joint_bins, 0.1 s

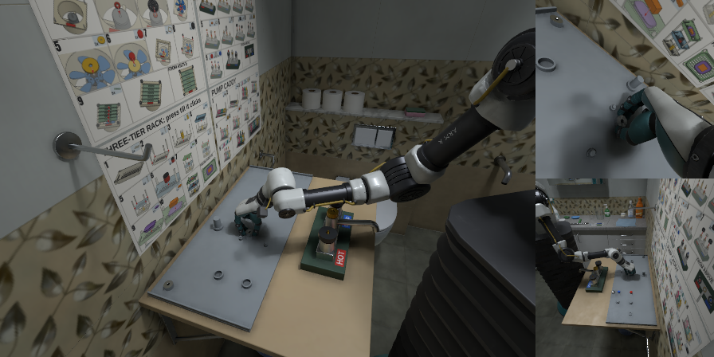R joints 6 27 78 8 -52 32, 460 -475 23, 0 0 -100, 86 -50 0, 18, tips 15 28 125, 24 61 126, 6 61 125, -10 40 66, -21 39 59. Torso joints 412. Base. Camera 493 164 638, -13 -83 -55, -98 18 -3

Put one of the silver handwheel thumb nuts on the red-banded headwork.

128 128 129 128 127 128 6 128 128 128 128 128 128 128 128 128 128 128 128 129 128 128 128 128 128 128
